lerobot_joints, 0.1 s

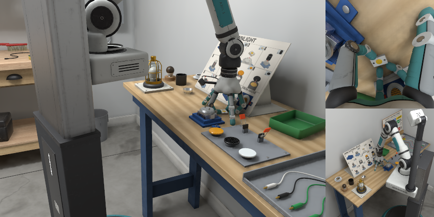R joints 27 38 119 0 23 -10, 453 -199 -1, -1 0 -100, 95 -30 -1, 33, tips 0 -25 130, 108 -35 134, 14 19 131, -14 20 131, -108 -35 134. Torso joints 769. Base. Camera -349 -864 405, 56 75 -36, 80 -60 0
{"j1.pos": 26.9, "j2.pos": 38.4, "j3.pos": 119.0, "j4.pos": 0.1, "j5.pos": 22.9, "j6.pos": -9.5, "grip.pos": 21, "thumb_x.pos": 0.0, "thumb_y.pos": -25.4, "thumb_z.pos": 130.5, "index_x.pos": 107.7, "index_y.pos": -34.6, "index_z.pos": 133.7, "middle_x.pos": 13.8, "middle_y.pos": 19.1, "middle_z.pos": 130.6, "ring_x.pos": -14.0, "ring_y.pos": 19.6, "ring_z.pos": 130.9, "little_x.pos": -108.0, "little_y.pos": -34.9, "little_z.pos": 133.6, "t1.pos": 769.5, "forward.pos": 0.0, "left.pos": 0.0, "turn_left.pos": 0.0}

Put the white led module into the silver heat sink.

{"j1.pos": 26.9, "j2.pos": 38.5, "j3.pos": 119.1, "j4.pos": 0.2, "j5.pos": 22.5, "j6.pos": -9.6, "grip.pos": 20, "thumb_x.pos": 0.0, "thumb_y.pos": -24.6, "thumb_z.pos": 130.5, "index_x.pos": 101.8, "index_y.pos": -32.6, "index_z.pos": 138.7, "middle_x.pos": 13.2, "middle_y.pos": 18.1, "middle_z.pos": 130.9, "ring_x.pos": -13.5, "ring_y.pos": 18.6, "ring_z.pos": 131.0, "little_x.pos": -102.1, "little_y.pos": -32.9, "little_z.pos": 138.4, "t1.pos": 769.3, "forward.pos": -0.1, "left.pos": 0.1, "turn_left.pos": 0.0}
